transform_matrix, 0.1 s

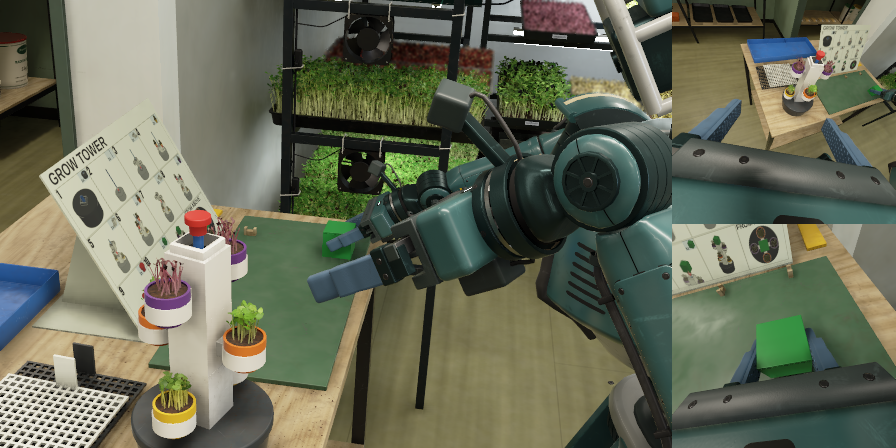R 366 -609 40, 82 -17 -55, -21 -98 0, 53. L 384 271 439, 63 -54 -56, -66 -75 0, 110. Base. Camera 447 863 737, -5 -91 -41, -100 3 4
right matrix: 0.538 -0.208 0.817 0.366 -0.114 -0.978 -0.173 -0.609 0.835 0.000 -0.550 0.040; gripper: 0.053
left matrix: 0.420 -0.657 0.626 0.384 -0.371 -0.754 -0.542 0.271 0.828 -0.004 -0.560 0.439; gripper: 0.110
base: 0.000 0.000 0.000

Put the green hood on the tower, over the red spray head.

right matrix: 0.538 -0.203 0.818 0.367 -0.112 -0.979 -0.170 -0.607 0.836 0.000 -0.549 0.067; gripper: 0.045
left matrix: 0.420 -0.657 0.626 0.384 -0.371 -0.754 -0.542 0.271 0.828 -0.005 -0.560 0.439
